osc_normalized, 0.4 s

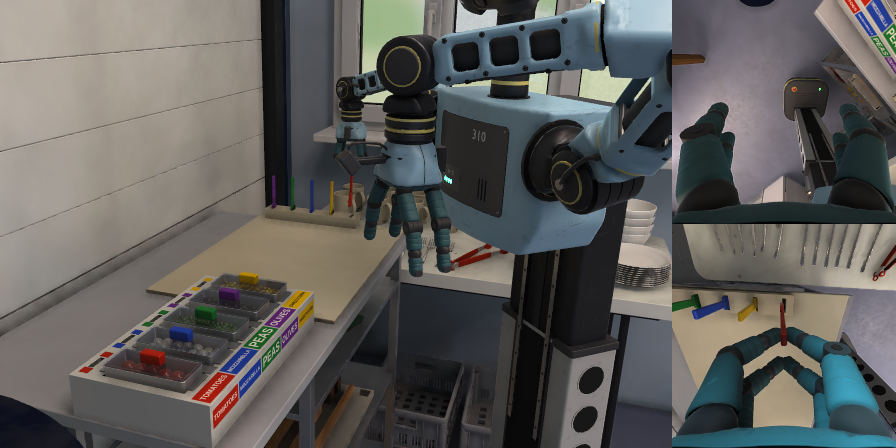R 15 -758 192, 0 0 -100, -80 60 0, 0, tips 18 -8 130, 19 7 131, -19 4 130, -19 -5 130. L 346 220 338, 0 0 -100, 0 -100 0, 112, tips 19 66 131, 19 -66 131, -19 -66 131, -19 66 131. Base. Camera 703 899 619, -34 -88 -32, -93 36 1

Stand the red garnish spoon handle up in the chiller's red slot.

[-0.008, -0.004, -0.003, 0.000, 0.000, 0.000, 1.00, 0.000, 0.000, 0.000, 0.000, 0.000, 0.000, 0.000, 0.000, 0.000, 0.000, 0.000, 0.000, -0.009, -0.004, 0.003, 0.000, 0.000, 0.000, -1.00, 0.000, 0.000, 0.000, 0.000, 0.000, 0.000, 0.000, 0.000, 0.000, 0.000, 0.000, 0.000, 0.021, 0.014, 0.030]
